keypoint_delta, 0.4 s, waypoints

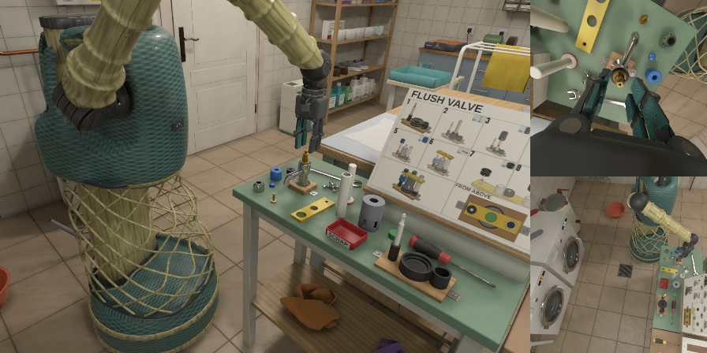R 145 427 991, 0 100 0, -79 0 61, 36. Camera 587, 2 48 88, 100 -3 0

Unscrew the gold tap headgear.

R497541499498500496500500499
